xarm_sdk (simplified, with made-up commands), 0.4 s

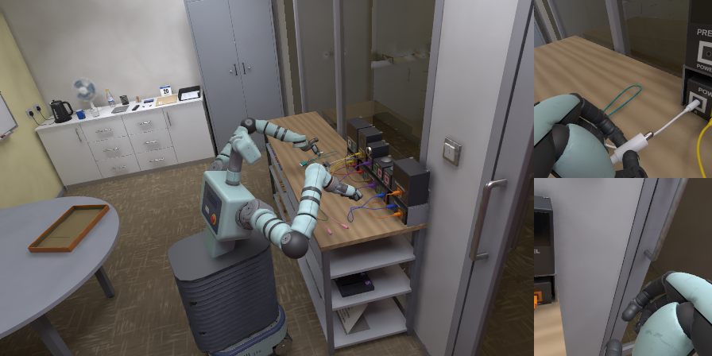R 472 -403 242, 46 24 -85, 47 -88 0, 13, tips 14 21 90, 14 57 91, 5 37 62. L 725 186 127, 47 -31 -82, -52 -86 2, 0, tips 18 -29 90, 16 -47 91, 6 -38 53. Base. Camera -255 -1294 1013, 34 80 -49, 88 -46 -13
right.set_servo_cartesian([472.0, -403.4, 241.7, 179.7, -31.4, 28.4])
right.set_gripper_position(138)
right.move_thumb(14.3, 21.3, 90.1)
right.move_index(14.2, 57.4, 91.4)
right.move_middle(5.4, 36.7, 62.3)
left.set_servo_cartesian([725.4, 186.2, 126.9, 178.6, -34.4, -30.4])
left.set_gripper_position(3)
left.move_thumb(17.6, -29.3, 89.7)
left.move_index(15.6, -46.5, 91.3)
left.move_middle(5.7, -38.0, 52.9)
base.move(0.0, 0.0, 0.0)

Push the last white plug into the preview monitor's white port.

right.set_servo_cartesian([471.9, -403.8, 241.6, 179.7, -31.5, 28.4])
right.set_gripper_position(137)
right.move_thumb(14.0, 21.5, 90.2)
right.move_index(14.1, 57.8, 91.2)
right.move_middle(5.4, 36.8, 61.8)
left.set_servo_cartesian([741.4, 189.5, 137.6, 180.1, -31.9, -14.3])
left.set_gripper_position(0)
left.move_thumb(18.8, -49.1, 77.3)
left.move_index(20.5, -26.4, 75.3)
base.move(0.2, 0.0, 0.0)
